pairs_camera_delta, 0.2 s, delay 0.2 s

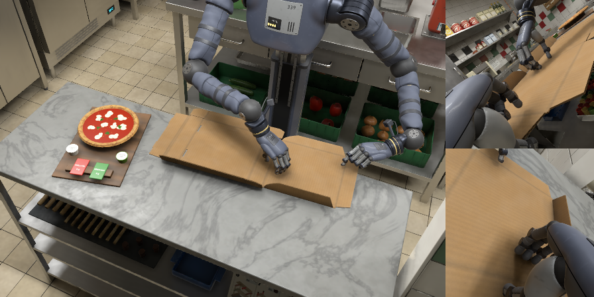R 178 48 1518, -2 69 73, 82 43 -39, 44, tips 15 17 124, 21 77 125, 4 76 125, -12 77 122, -28 79 110. L 439 58 1526, -60 66 46, 76 28 59, 31, tips 15 -14 124, 15 -77 125, 6 -44 74, -10 -40 66, -21 -39 59. Base. Camera 1149, 1 -69 -72

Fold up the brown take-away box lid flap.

R: position x=-5 y=+10 z=+15 rotation rx=+1.5 ry=-1.3 rz=+1.6 grip=+3 thumb thumb_x=+0 thumb_y=+0 thumb_z=+1 index index_x=+0 index_y=+5 index_z=+2 middle middle_x=+0 middle_y=+2 middle_z=+1 little little_x=+0 little_y=+0 little_z=+0 | L: position x=-4 y=-16 z=-22 rotation rx=+0.5 ry=+2.1 rz=+1.5 grip=-12 thumb thumb_x=+0 thumb_y=-2 thumb_z=+0 index index_x=+0 index_y=+0 index_z=+0 middle middle_x=+0 middle_y=+0 middle_z=+0 ring ring_x=+0 ring_y=+0 ring_z=+1 little little_x=+0 little_y=+0 little_z=+0 | base forward=+0 left=+0 turn_left=+0.0
